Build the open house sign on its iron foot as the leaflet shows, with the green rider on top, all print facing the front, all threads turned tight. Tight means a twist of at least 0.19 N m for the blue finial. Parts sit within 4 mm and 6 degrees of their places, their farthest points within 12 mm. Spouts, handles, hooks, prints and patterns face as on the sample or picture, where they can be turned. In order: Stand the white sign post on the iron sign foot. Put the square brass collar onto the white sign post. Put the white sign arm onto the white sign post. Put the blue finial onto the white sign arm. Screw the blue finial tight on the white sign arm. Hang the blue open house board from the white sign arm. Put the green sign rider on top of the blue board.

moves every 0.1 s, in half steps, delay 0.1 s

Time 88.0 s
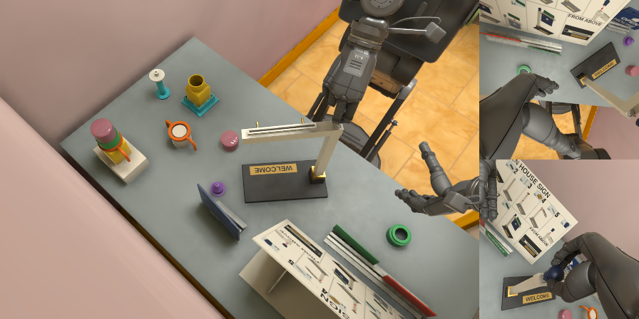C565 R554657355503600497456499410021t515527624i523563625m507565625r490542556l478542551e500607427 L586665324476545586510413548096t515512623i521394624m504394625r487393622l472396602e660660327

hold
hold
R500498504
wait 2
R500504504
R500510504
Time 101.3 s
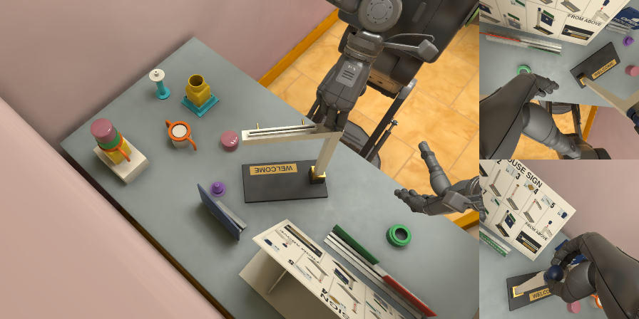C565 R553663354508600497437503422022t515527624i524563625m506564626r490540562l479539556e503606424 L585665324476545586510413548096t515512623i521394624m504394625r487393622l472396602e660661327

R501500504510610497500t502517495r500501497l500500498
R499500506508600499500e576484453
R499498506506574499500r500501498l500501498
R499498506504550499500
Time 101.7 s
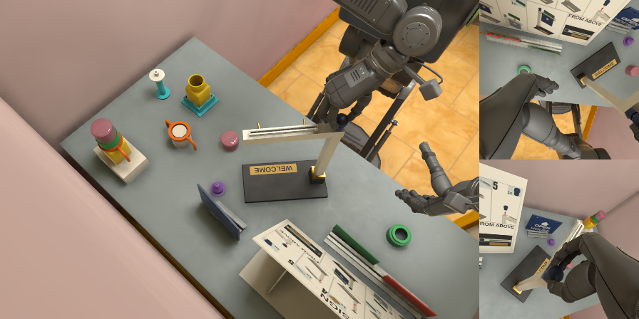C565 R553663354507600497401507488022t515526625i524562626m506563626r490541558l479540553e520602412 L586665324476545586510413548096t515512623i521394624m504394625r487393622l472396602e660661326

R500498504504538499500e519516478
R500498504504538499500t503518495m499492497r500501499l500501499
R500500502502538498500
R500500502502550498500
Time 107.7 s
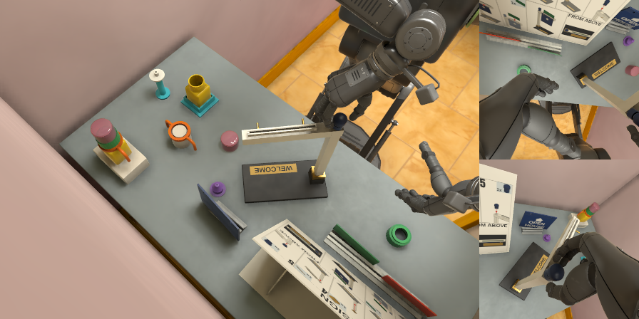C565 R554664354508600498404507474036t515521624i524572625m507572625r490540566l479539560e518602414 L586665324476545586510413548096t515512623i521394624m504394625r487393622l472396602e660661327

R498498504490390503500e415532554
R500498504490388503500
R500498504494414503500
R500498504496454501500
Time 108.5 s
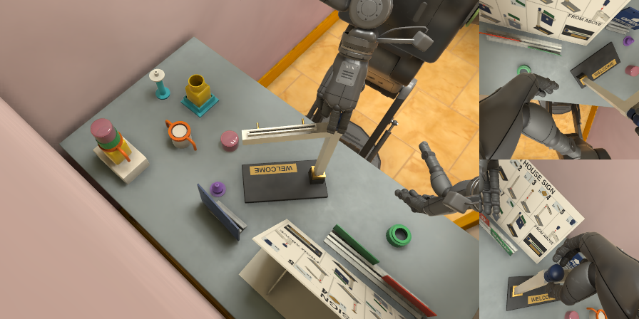C565 R554664354508600497457501410036t515521624i524572625m507572625r490540566l479539560e498609428 L586665324476545586510413548096t515512623i521394624m504394625r487393622l472396602e661660327

Rt500504500i499496500m500495500
R498498502t500504500m500495500
Rt500504500i500496500m500495500
Rt500504500i500496500m500495500
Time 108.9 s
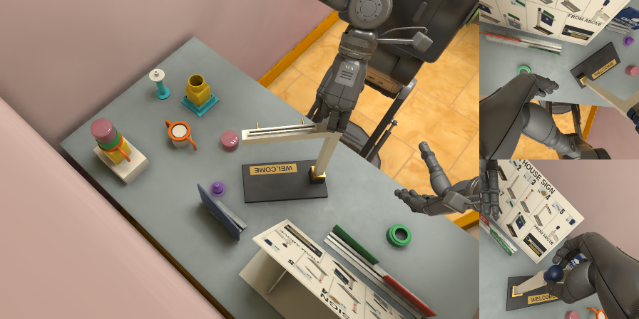C565 R553664354508600497457501410028t515525624i523568625m507567625r490540566l479539560e498609428 L586665324476545586510413548096t515512623i521394624m504394625r487393622l472396602e660660327

Rt500499500m500497500
Ri500496500m500500499
Ri500496500
Ri500496500
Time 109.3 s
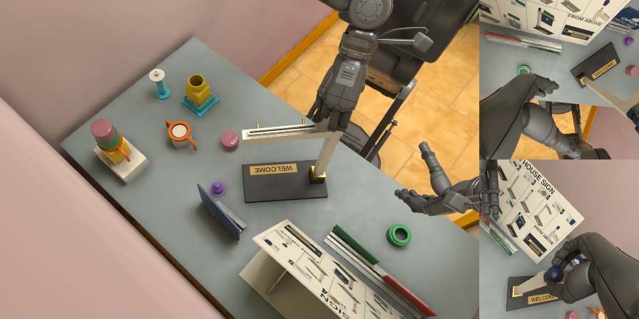C565 R553664354508600497457501410026t515524624i523564625m507565625r490540566l479539560e498609428 L586665324476545586510413548096t515512623i521394624m504394625r487393622l472396602e660660327

Rt500505500i500500499m500498500
Rt501510498i500499499m500496499r500500498l500500498
Rt501509498r500500497l501500497
Ri499497499
Rt500508498i499496499m499495498r500500497l501501497
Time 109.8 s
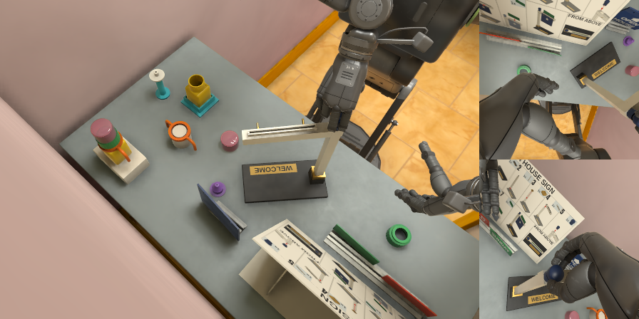C565 R553664354508600497457501410023t515526624i524564625m507565625r490540563l479539558e498609428 L586665324476545586510413548096t515512623i521394624m504394625r487393622l472396602e660660327

R500498502500506500500t500510498i499495499m499494498r500500497
R500498502502528500500l500500498
R500498504504554499500t501510498r500500497l500500498
R500498504506582497500l500500498
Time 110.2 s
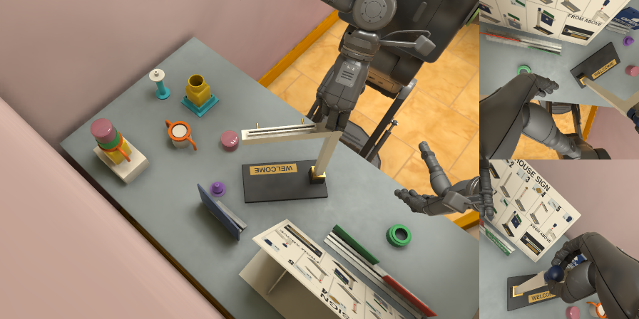C565 R553664354508600497447502415023t514526624i523563625m506565625r491540560l479540555e499609426 L585665324476545586510413548096t515512623i521394624m504394625r487393622l472396602e660660327

R500498502508602497500
R500498502510612499500t502512497i500495499m500494498r499501498l500501498
R501498504510612499500t502514497m500493498e587480446
R501498504508612497500t502515496i499494498
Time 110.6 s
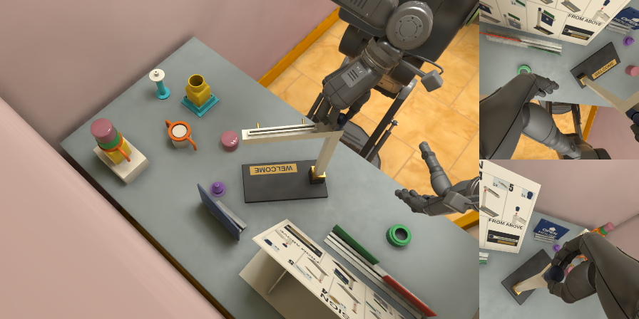C565 R553664354508600498406507468022t514526624i524563625m506564625r490541557l479541552e512604416 L586665324476545586510413548096t515512623i521394624m504394625r487393622l472396602e660660327

R500498504508612497500t502513497i499495499m500494498r500501499l500501499
R500500504508614497500t503514496i499494498m500493497
R500500504508612497500t503515496r500502499
R500500504508610497500e548508474
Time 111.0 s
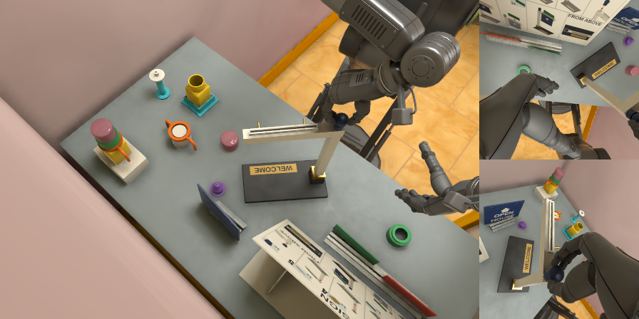C565 R554664354507600498410508542022t515526624i524562625m506564625r490542556l478542551e525605407 L586665324476545586510413548096t515512623i521394624m504394625r487393622l472396602e660661326

R500498504508612497500e551494482
R500498504506612497500e542492489
R500498504506612497500e517508490
R500498502507612495500
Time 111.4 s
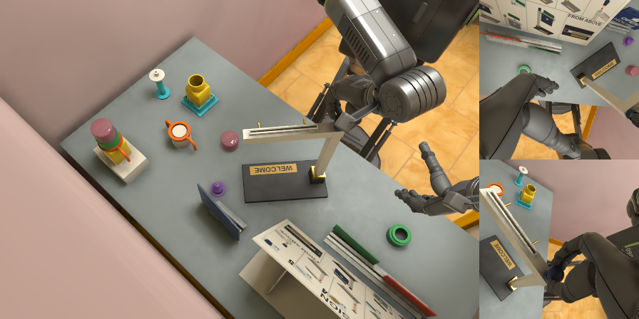C565 R554664354507600497472505596022t515526624i524562625m507564624r490543556l478542551e534606403 L586665324476545586510413548096t515512623i521394624m504394625r487393622l472396602e660661327

R500498502509612495500e448548496
R498500504509612495500e415564506
R497500506509610495500e403560520
R497498506508612497500
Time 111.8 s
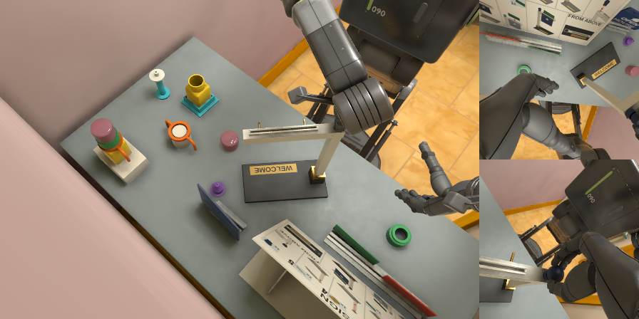C565 R554664354508600498537499593022t515527624i524562625m507564625r490543556l478542551e526613403 L586665324476545586510413548096t515512623i521394624m504394625r487393622l472396602e660661327

R499498506508612497500e413510554
R501498504508612497500
R501500504506612497500
R501498504506614497500
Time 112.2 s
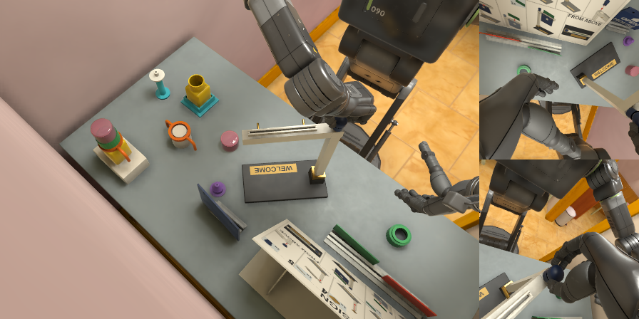C565 R553664354508600498590494542022t515527624i524563625m507565625r490543556l478542551e508616412 L586665324476545586510413548096t515512623i521394624m504394625r487393622l472396602e660661327

R501500506506614497500
R501500504506612497500
R501500504506612497500e494422580
R501500504506612497500
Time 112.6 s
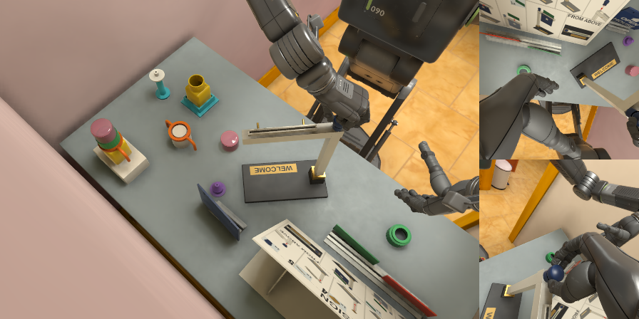C565 R554664354507600498594493468022t515527624i524563625m507565625r490543556l478542551e498608429 L585665324476545586510413548096t515512623i521394624m504394625r487393622l472396602e660661327

R501500504506606497500e564382556
R501498504504570497500
R500498504502532498500
Rt503511497
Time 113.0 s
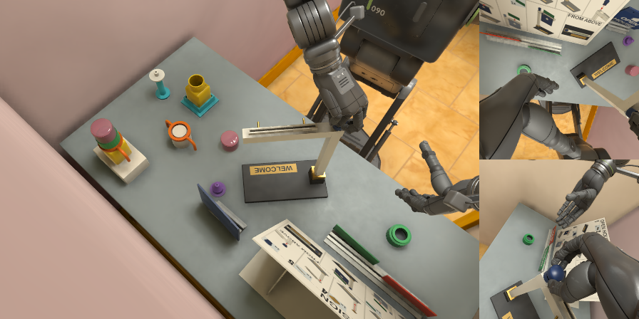C565 R554664354508600498559494420022t515527624i524563625m507565625r490543556l478542551e507588440 L586665324476545586510413548096t515512623i521394624m504394625r487393622l472396602e660661327

Rt503509498i499495499m499493498
hold
Rm500494498
Rt502508498i499496499m500495498
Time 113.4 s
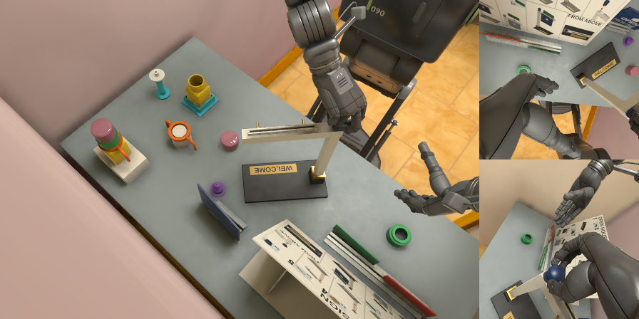C565 R553664354508600498559494420022t516527624i524563625m506565625r490543556l478542551e507588440 L585665324476545586510413548096t515512623i521394624m504394625r487393622l472396602e660661327

Rt500503499i500499499m500498499
Rt500499500i500501500m500501500
Rt500499500i500502500m500502500
R500500504498494500500t500499500i500502500m500502500
R500500504496472501500t500498500i500503500m500503500
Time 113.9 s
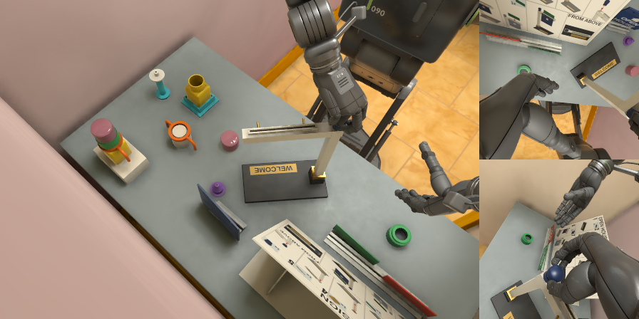C565 R554664354508600498559494420025t515525624i524565625m506566625r490543556l478542551e507587440 L586665324476545586510413548096t515512623i521394624m504394625r487393622l472396602e660661327

R498498502496444501500t500495500i500506500m500505500r500499501l500499501
R498498502494418501500r500499502l500500503
R496498501492400501500r500498506l500499504
R498498502492390503500t500501500m500501500r500499504l501497504
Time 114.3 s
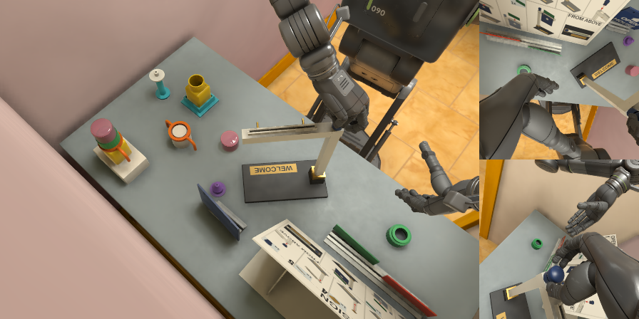C565 R554664354507600498586492450035t515521624i524571625m506571625r490542557l478542553e498603433 L586665324476545586510413548096t515512623i521394624m504394625r487393622l472396602e660661327

R502498502492386503500i500501500r500498504l501498505
R503498504492388503500r500498503l501499503
R503498506492388503500r500499503e561536413
R501498506492388503500l500500502
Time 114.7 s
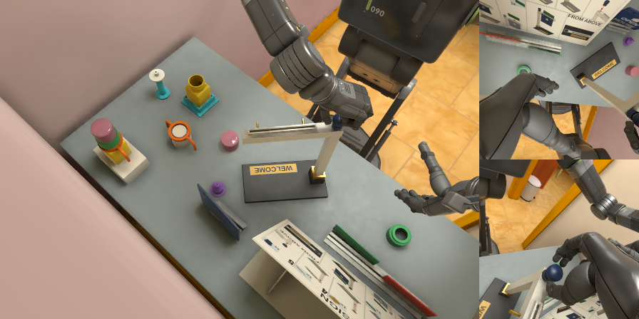C565 R553664354508600497599493515035t515522624i524572625m506572625r490539563l479539558e501613421 L586665324476545586510413548096t515512623i521394624m504394625r487393622l472396602e660661327

R500498504492386503500r500501502
R500500504491386505500
R500498504491388505500e585498446
R501498504491394505500r500500501e595454467
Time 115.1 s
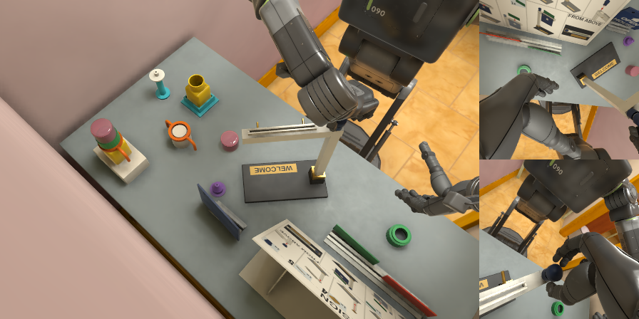C565 R553664354509600497561497579035t515522624i524572625m506572625r490540565l478539560e515618407 L586665324476545586510413548096t515512623i521394624m504394625r487393622l472396602e660661327

R501496504491398505500e601426484
R500496504491398507500e587432497
R499496506491392505500
R497498506492388503500e509484505
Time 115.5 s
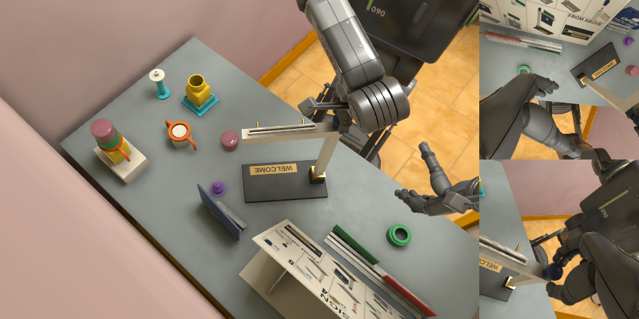C565 R554664354508600497487504599035t515522624i524572625m506572625r490540566l478539560e534606403 L586665324476545586510413548096t515512623i521394624m504394625r487393622l472396602e660661327

R498498504492388503500e481500506
R498500502492388503500e463510510
R500498502492388503500
R500496502490388503500
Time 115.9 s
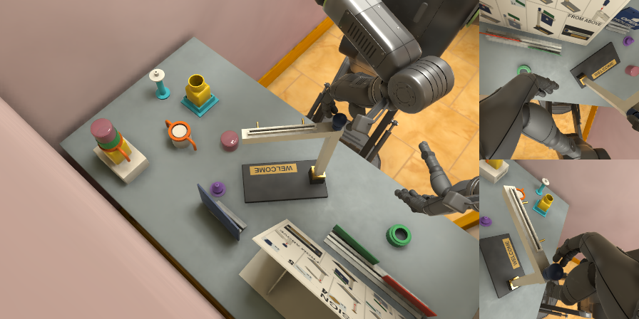C565 R554664354508600498428507569035t515522624i524572625m506572625r490540566l478539560e530606405 L585665324476545586510413548096t515512623i521394624m504394625r487393622l472396602e660660326

R501496504490388503500e461470540
R500498504490388503500
R500498504492388503500
R498498504492388503500
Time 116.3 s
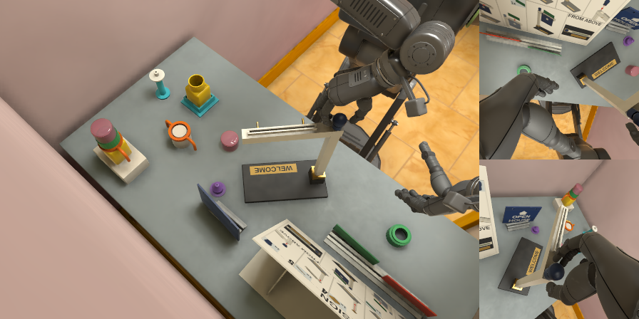C565 R554664354508600497401508491035t515522624i524572625m506572625r490540566l478539560e518601414 L586665324476545586510413548096t515512623i521394624m504394625r487393622l472396602e660661326

R498498504492388503500
R500498504490388503500
R500498504490390503500
R500498504492418503500
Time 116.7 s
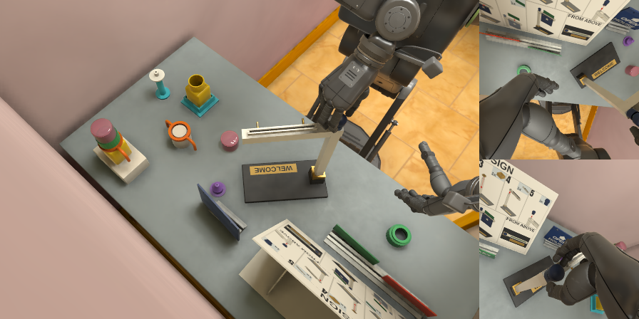C565 R554664354508600498427504431035t515522624i524572625m506572625r490540566l478539560e506604422 L586665324476545586510413548096t515512623i521394624m504394625r487393622l472396602e660661326

R500498504496460501500
hold
hold
hold
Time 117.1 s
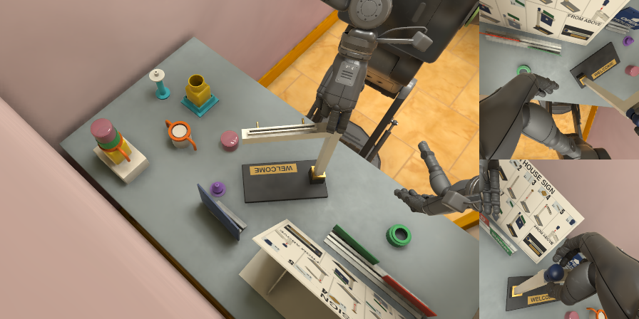C565 R554664354507600497457500410035t515522624i524572625m506572625r490540566l478539560e498608428 L586665324476545586510413548096t515512623i521394624m504394625r487393622l472396602e660661327

R498498502t500503500i500497500m500496500
R498498500t500504500i500495500m500495500
Rm500495500
Rt500503500i500495500m500495500
